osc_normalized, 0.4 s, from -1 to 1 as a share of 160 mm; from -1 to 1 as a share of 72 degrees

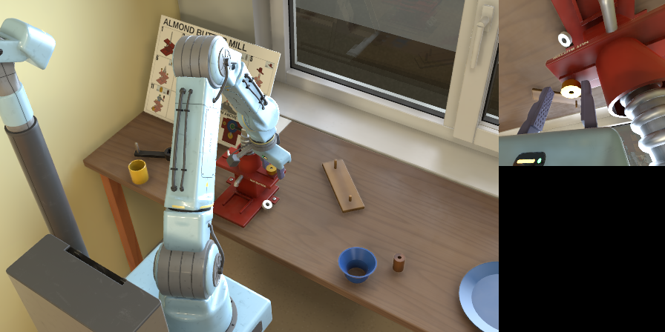R 517 132 126, 13 1 -99, 19 98 4, 45. Camera -475 -620 1295, 56 46 -68, 58 -81 -7

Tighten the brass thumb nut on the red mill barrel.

[-0.073, -0.024, 0.003, 0.006, 0.000, 0.668, -0.24]
